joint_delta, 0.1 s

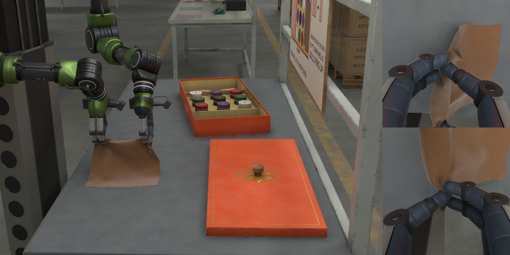R joints -23 -34 118 39 -79 94, 213 -93 901, 1 -1 -100, 22 -98 1, 0, tips 0 -5 142, 12 6 144, -12 7 144. L joints -40 -8 100 25 -61 137, 348 -60 903, 0 1 -100, 22 -98 -1, 0, tips 0 2 144, 12 -6 147, -12 -12 143. Torso joints 789. Base. Camera 958 -1426 1480, -30 89 -34, 95 31 -2

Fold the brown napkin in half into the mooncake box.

R480501514497501525500t500515491i500488494m500489495 L508493520501485499500t500478486i500522488m500508496 B500500500
